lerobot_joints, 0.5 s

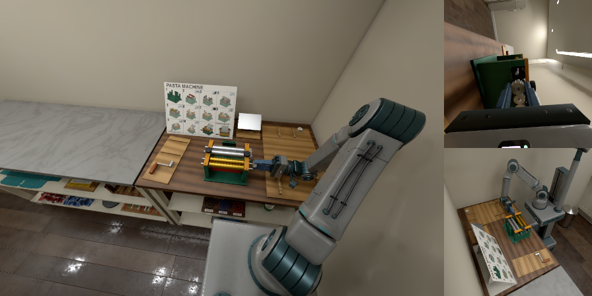R joints 34 46 10 127 62 88 100, 406 60 100, 0 100 1, 0 -1 100, 27. Torso joints 509. Base. Camera 1 161 657, 65 9 -75, 14 -99 0
{"j1.pos": 34.0, "j2.pos": 45.8, "j3.pos": 10.1, "j4.pos": 126.6, "j5.pos": 62.1, "j6.pos": 87.8, "j7.pos": 100.5, "grip.pos": 25, "t1.pos": 508.7, "forward.pos": 0.0, "left.pos": 0.0, "turn_left.pos": 0.0}

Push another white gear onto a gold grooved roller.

{"j1.pos": 33.4, "j2.pos": 45.7, "j3.pos": 10.5, "j4.pos": 127.3, "j5.pos": 63.0, "j6.pos": 87.0, "j7.pos": 100.1, "grip.pos": 0, "t1.pos": 508.7, "forward.pos": 0.0, "left.pos": 0.0, "turn_left.pos": 0.0}
